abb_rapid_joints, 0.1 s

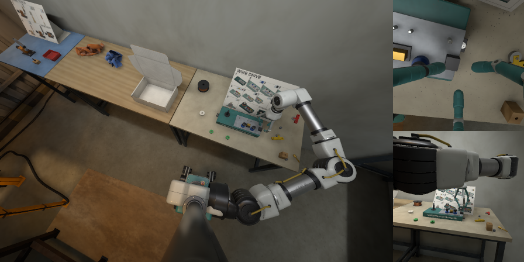R joints 112 61 -104 88 -88 98 -39, 545 -386 112, -6 -13 -99, -42 -89 15, 43, tips 0 -28 199, 24 14 199, -24 14 199. Torso joints 305. Base. Camera 105 -10 955, 35 9 -93, 21 -98 -1
MoveAbsJ [111.9,60.6,-104.5,88.0,-87.6,97.9,-38.7], vmax, fine, tool0;
g_MoveTo 42.8;
Set_thumb [0.0,-27.8,199.3];
Set_index [24.2,13.8,199.2];
Set_middle [-23.9,13.9,199.4];
Set_torso [305.0];
Set_base [0.0,0.0,0.0];

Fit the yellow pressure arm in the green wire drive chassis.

MoveAbsJ [111.8,65.4,-103.6,87.2,-88.2,97.4,-12.3], vmax, fine, tool0;
g_MoveTo 49.4;
Set_thumb [0.0,-31.8,199.3];
Set_index [27.2,15.8,199.1];
Set_middle [-28.0,15.9,199.4];
Set_base [0.0,-0.1,0.0];
